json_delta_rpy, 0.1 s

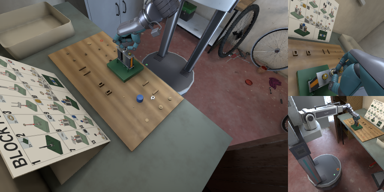R 661 -43 933, 7 -6 -100, 50 -86 9, 0, tips 18 34 103, 19 62 105, 7 33 73, -8 29 67, -17 31 58. Base. Camera 1009 247 1325, -46 -21 -86, -57 81 11

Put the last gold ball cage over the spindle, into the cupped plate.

{"arm": {"grip": 0.01, "thumb": {"thumb_x": -0.2, "thumb_y": -1.6, "thumb_z": -0.1}, "index": {"index_x": 0.0, "index_y": 2.1, "index_z": 0.4}, "middle": {"middle_x": 0.1, "middle_y": 0.0, "middle_z": 1.4}, "ring": {"ring_x": 1.0, "ring_y": 0.0, "ring_z": 2.0}, "little": {"little_x": -1.2, "little_y": 0.0, "little_z": 1.4}}}
